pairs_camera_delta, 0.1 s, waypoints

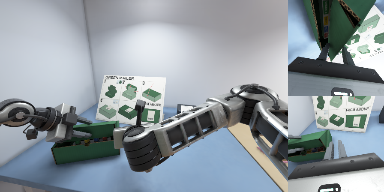R -48 119 427, -21 9 97, 97 -8 22, 14. L -216 125 449, 46 41 78, -17 -82 54, 40. Base. Head -18 18. Camera 377, 0 -95 -31

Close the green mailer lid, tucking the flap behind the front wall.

R: position x=+0 y=+1 z=+1 rotation rx=-0.3 ry=+0.0 rz=-0.2 | L: position x=+0 y=+19 z=+0 rotation rx=+7.0 ry=-0.5 rz=+1.4 grip=-2 | base forward=+0 left=+0 turn_left=-0.1 | head pan=-0.6 tilt=+0.5
